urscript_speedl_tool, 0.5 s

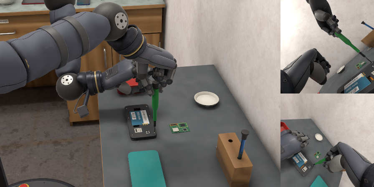R 34 467 717, 4 100 -2, 89 -3 46, 2, tips 16 35 124, 17 59 125, 6 45 63, -10 43 56, -22 42 50. L 32 530 831, 85 49 19, -51 86 6, 0, tips 21 -44 80, 18 -48 125, 6 -43 74, -10 -40 67, -22 -39 60. Base. Camera 1489, 0 56 83, 100 1 0

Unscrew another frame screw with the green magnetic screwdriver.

speedl(in_tool([0.000, 0.000, 0.000, -0.01, 0.02, -0.64]), a=5) # right
rq_move(255) # right
set_thumb([0.000, 0.000, 0.000]) # right
set_index([0.000, 0.000, 0.000]) # right
set_middle([0.000, 0.000, 0.000]) # right
set_ring([0.000, 0.000, 0.000]) # right
set_little([0.000, 0.000, 0.000]) # right
speedl(in_tool([0.000, 0.000, 0.000, 0.00, 0.00, 0.00]), a=5) # left
rq_move(255) # left
set_thumb([0.000, 0.000, 0.000]) # left
set_index([0.000, 0.000, 0.000]) # left
set_middle([0.000, 0.000, 0.000]) # left
set_ring([0.000, 0.000, 0.000]) # left
set_little([0.000, 0.000, 0.000]) # left
set_base([0.000, 0.000, 0.000])
